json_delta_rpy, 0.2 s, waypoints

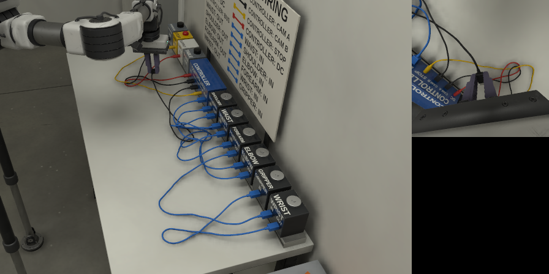R 672 52 901, 8 -1 -100, -89 46 -7, 15. Base. Camera 383 -1231 1696, 28 72 -64, 95 -32 6

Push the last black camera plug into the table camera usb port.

{"arm": {"position": {"x": 22.2, "y": 29.1, "z": -6.1}, "rotation": {"roll": 2.7, "pitch": -2.6, "yaw": -19.6}, "grip": 0.00}}
